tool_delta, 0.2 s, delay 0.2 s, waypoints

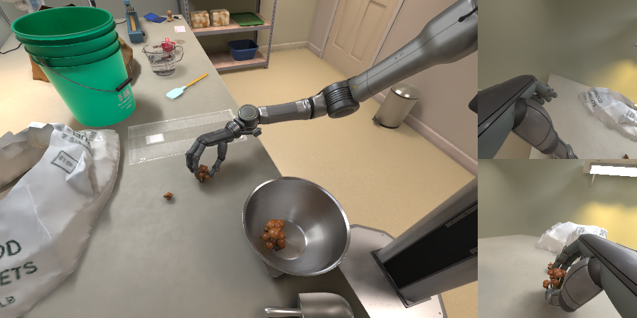R -94 597 483, -28 71 -64, -83 -52 -21, 42, tips 18 26 148, 25 84 149, 4 89 149, -15 81 145, -33 84 130. L 128 309 -79, -55 56 62, 76 2 65, 114, tips 18 13 147, 25 -124 148, 5 -124 149, -15 -125 145, -33 -123 122. Camera 652, 3 74 67, 100 -4 0

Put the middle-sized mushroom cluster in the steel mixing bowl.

R535523425500500500484t501509499i500493499m500497500r500500500l500499500 L500500500500500500500
